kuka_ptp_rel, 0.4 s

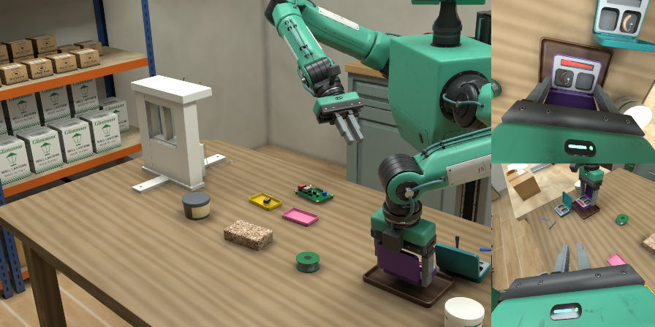R joints 118 10 -106 112 133 -17 157, 382 221 187, -17 80 -58, 98 20 -1, 16. L joints 12 106 -24 106 109 -81 44, 403 579 44, -12 -11 -99, -60 80 -2, 85. Torso joints 563. Camera 836 1519 695, -13 -91 -38, -99 16 -5

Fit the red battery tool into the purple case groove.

L: PTP_REL {A1 -0.06, A2 -0.10, A3 -0.37, A4 0.32, A5 -0.24, A6 0.49, A7 0.23}
L: GRIP(70.0)
